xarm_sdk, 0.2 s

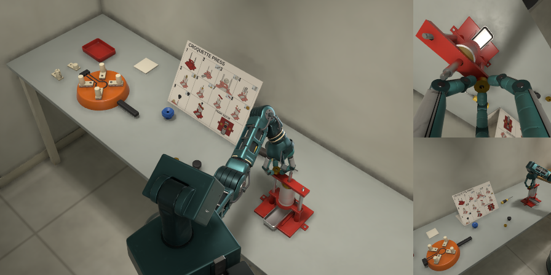R 349 -526 211, 0 0 -100, 84 54 0, 24, tips 0 -21 151, 18 10 151, -18 10 151. Base. Camera -475 205 1537, 60 -33 -73, -49 -87 -1
arm.set_servo_cartesian([349.4, -525.9, 210.7, 180.0, 0.1, 122.8])
arm.set_gripper_position(139)
arm.move_thumb(0.0, -20.5, 151.0)
arm.move_index(17.6, 10.2, 151.4)
arm.move_middle(-17.5, 10.1, 151.2)
base.move(0.0, 0.0, 0.0)

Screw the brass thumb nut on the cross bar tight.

arm.set_servo_cartesian([348.9, -526.8, 210.3, 180.0, 0.1, 140.0])
arm.set_gripper_position(143)
arm.move_thumb(0.0, -20.9, 150.6)
arm.move_index(17.4, 9.5, 150.7)
arm.move_middle(-17.8, 10.2, 150.7)
